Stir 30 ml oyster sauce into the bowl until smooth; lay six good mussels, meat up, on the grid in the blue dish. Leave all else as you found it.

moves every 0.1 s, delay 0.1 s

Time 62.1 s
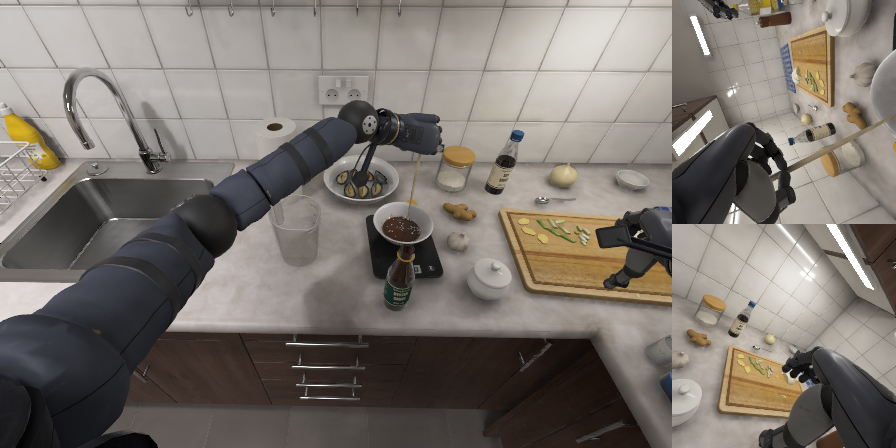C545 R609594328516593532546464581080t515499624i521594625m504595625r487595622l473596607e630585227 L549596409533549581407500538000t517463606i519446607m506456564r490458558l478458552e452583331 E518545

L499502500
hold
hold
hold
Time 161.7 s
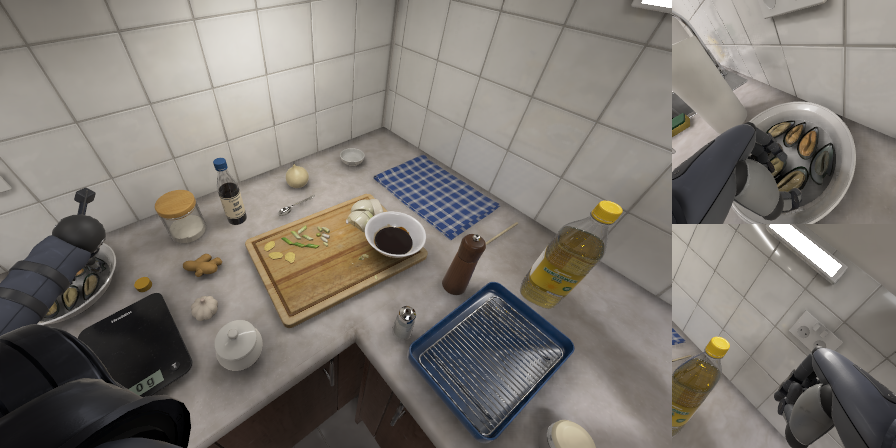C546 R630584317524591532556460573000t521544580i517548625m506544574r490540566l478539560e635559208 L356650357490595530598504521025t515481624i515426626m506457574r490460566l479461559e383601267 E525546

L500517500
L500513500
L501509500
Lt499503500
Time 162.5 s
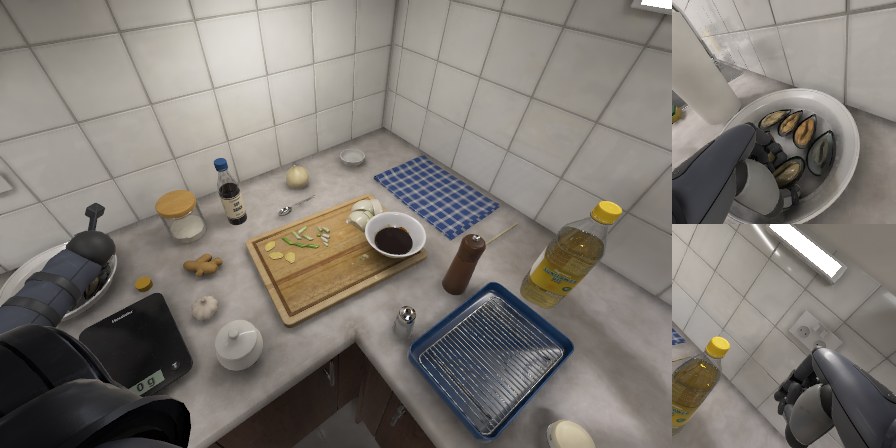C546 R630584317524591532556459573000t521544580i517548625m506544574r490540566l478539560e635560208 L356658357490595530598503521020t516477624i515426626m506457574r490460566l479461559e385604268 E525546

Lt499497501i500506500
L503502500t499495500
L504503500t499495500i500506500
Lt499498499i500503499
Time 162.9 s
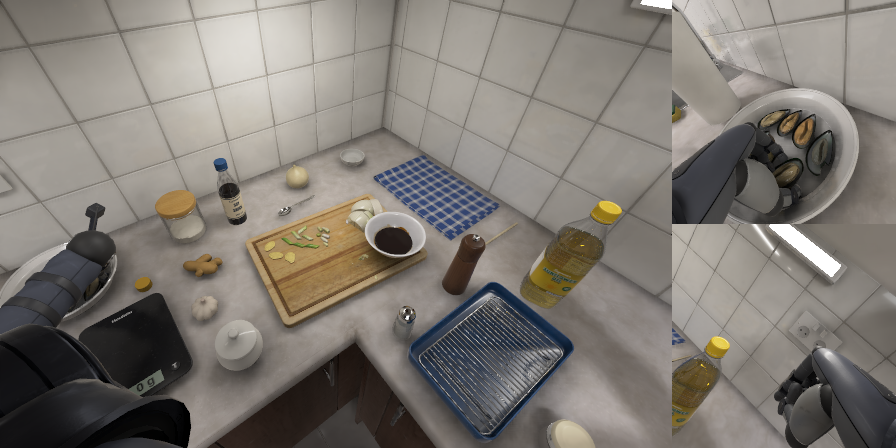C546 R630584317524591532556459572000t521544580i517548625m506544574r490540566l478539560e635559208 L356658357490595530598503521018t516476625i515429626m506457574r490460566l479461559e385604268 E525546

Lt499496499i501509498m500500498r500500499l500500499
Lt499495498i501511497m500500497r500500497l501500497
Lt499494499i501510498m500500497
Lm500500497r500500497
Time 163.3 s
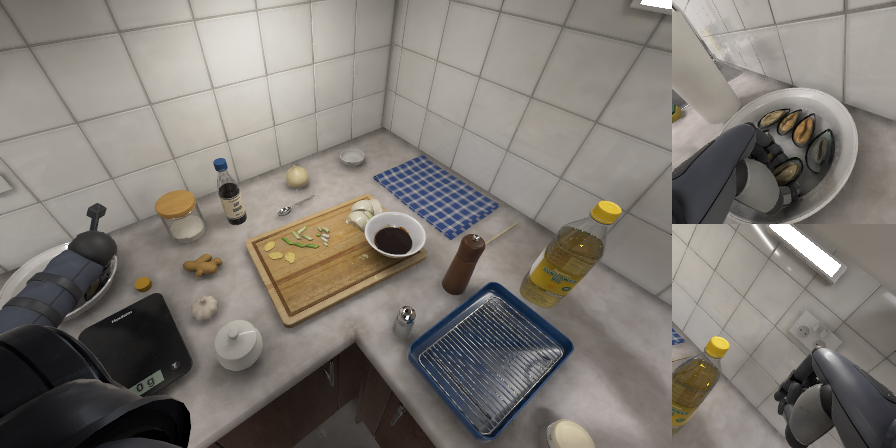C546 R630584317524591532556459572000t521544580i517548625m506544574r490540566l478539560e635560208 L357658357490595530598503521016t516474624i515429625m506457573r490460565l479461558e385604268 E525546

Li501508499m500500497r500500497l500500498
hold
Lm500500497r500500497l500499498
hold
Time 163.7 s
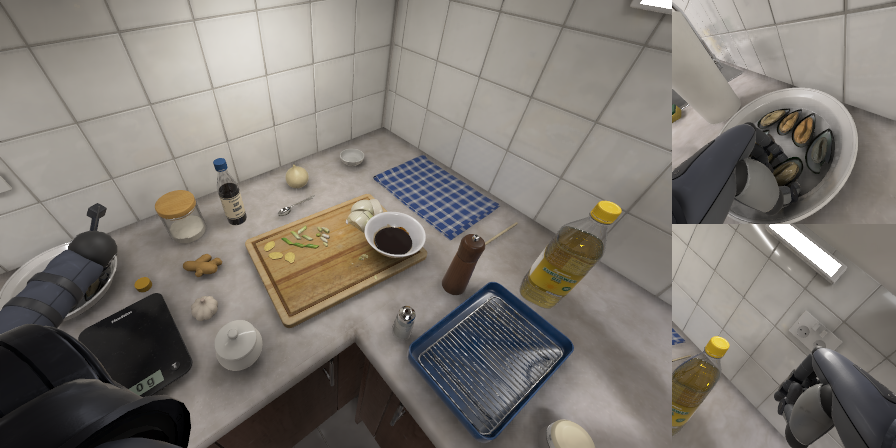C546 R630584317524591532556460573000t521544580i517548625m506544574r490540566l478539560e635559208 L357658357490595530598503521015t517474624i515429626m506457569r490460561l479461555e385604268 E525546

Lm500500497r500499498l500499498
hold
hold
L500495500m500499498r499499499l500499499
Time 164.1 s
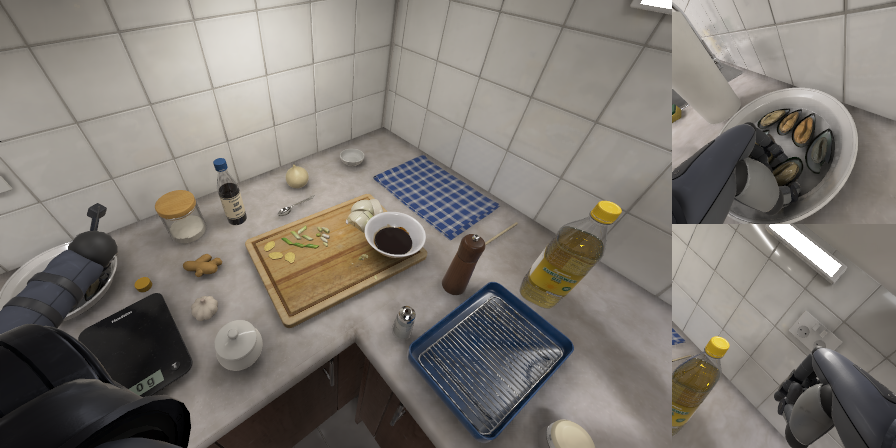C546 R630584317524591532556459573000t521544580i517548625m506544574r490540566l478539560e635559208 L357658357490595530598503521015t517474624i515429626m506457566r491459559l479460553e385604268 E525546

L500487500
L501473502t499495499m500499499r499499499
L506464502499502500500t499496499i500505499m500500501r500499500l500500501e491488501
L520464507499508500500t500496499m500500502r500500501e491487503
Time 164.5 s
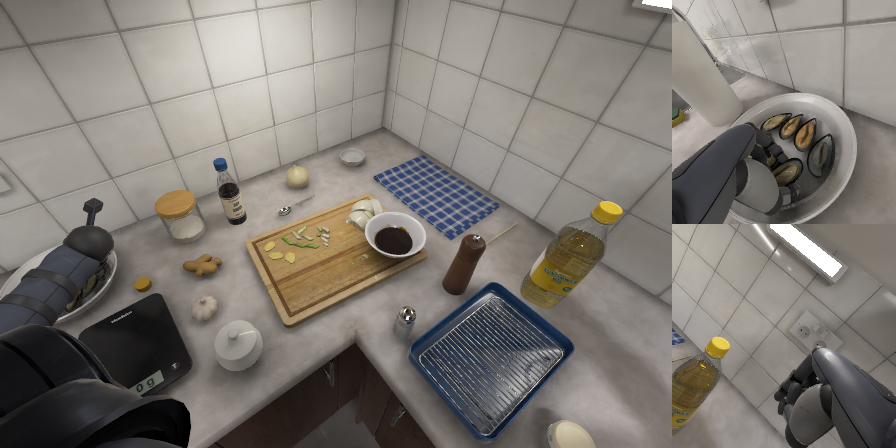C546 R631584317524591532556460573000t521544580i517548625m506544574r490540566l478539560e635559208 L357653357490595530598504521017t515475625i515430626m506456564r490459558l478459552e385603267 E525546

L535470513498513499500m500500503r500500502l501501502e493489507
L545475518498516499500t501495499e496491512
L550480520498518499500e497491515
L551482521498519499500e498491518
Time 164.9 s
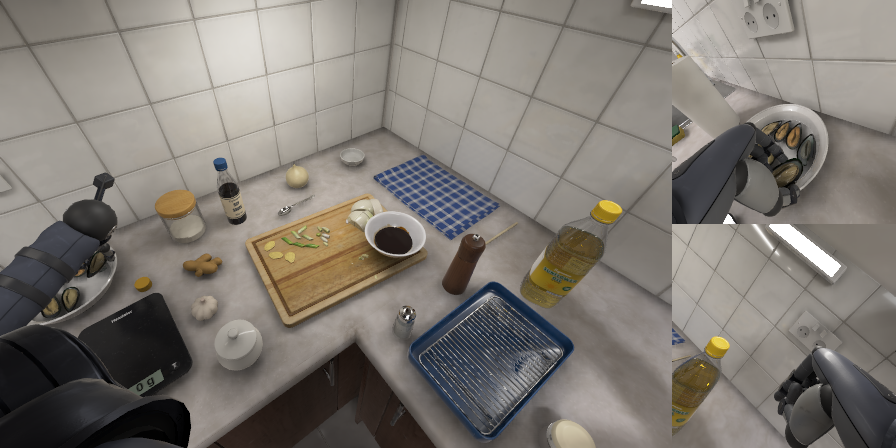C546 R631584317524591532556459572000t521544580i517548625m506544574r490540566l478539560e635559208 L370639362495596529600503505017t515475625i515430626m506456567r490459560l479460554e381598270 E525546

L551482519498519499500e498490520
L552483516498520498500e499490520
L553485512498520498500e499490519
L553487507498520499500
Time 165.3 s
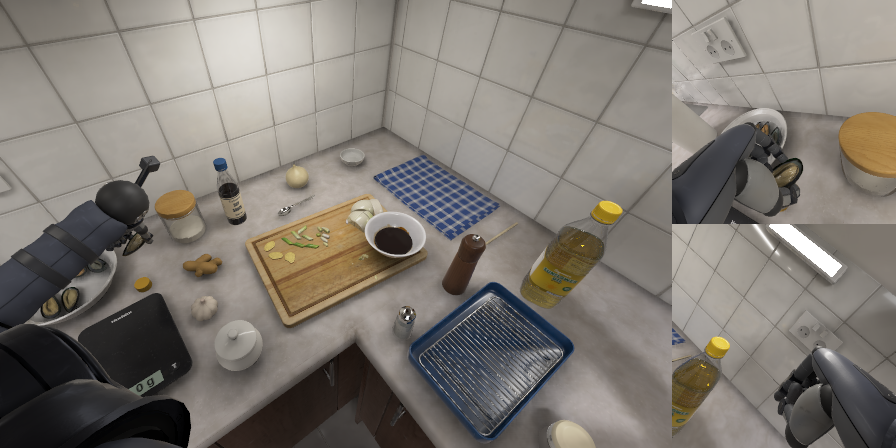C546 R630584317524591532556460573000t521544580i517548625m506544574r490540566l478539560e635559208 L393632369504597526597502477017t515475625i515430626m506456567r490458560l479460554e381594278 E525546

L553489503498520499500t501494499i501506499
L554490500497520499500t501493499
L554492497497520499500t501492498i501508498m500500499r500500499l500500499e503492518
L554493494498520499500m500500498r500499498e504493517
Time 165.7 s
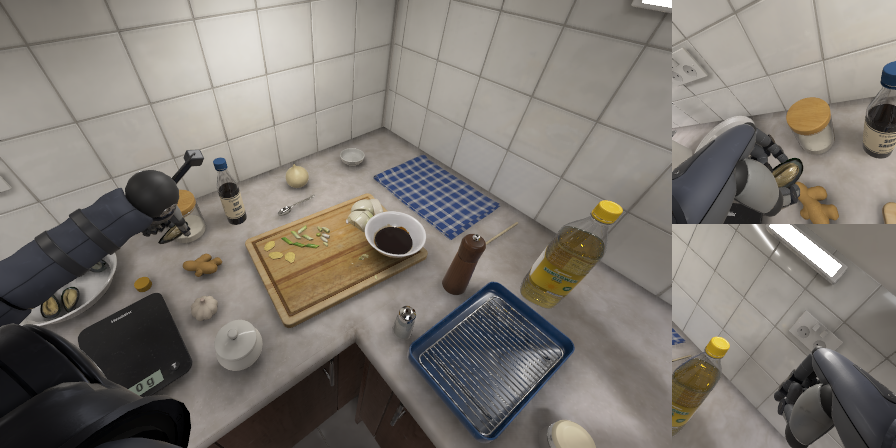C546 R630584317524591532556460573000t521544580i517548625m506544574r490540566l478539560e635559208 L416627371512597520586500450017t515475625i515430626m506456567r490458560l479460554e381590286 E525546

L555494492498520498500l500499498e507498517
L555495490498520499500e510504518
L555496489498520499500m500500499
L555497487498520499500
